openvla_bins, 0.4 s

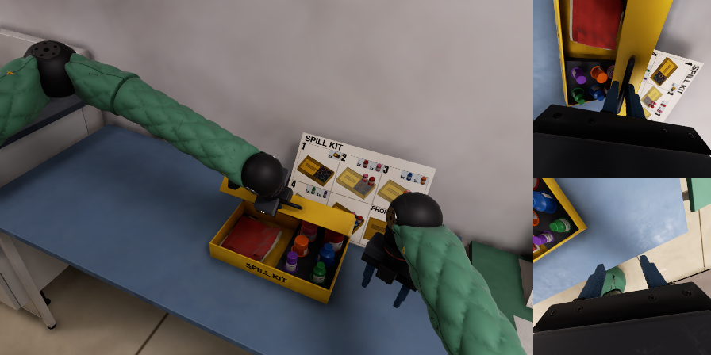R 237 232 746, -6 79 61, 77 43 -47, 60. L 33 61 937, 20 32 93, 37 -90 23, 14. Base. Camera 1634, 6 -79 -61

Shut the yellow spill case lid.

128 128 128 128 128 128 140 107 197 130 142 132 124 31 128 128 128
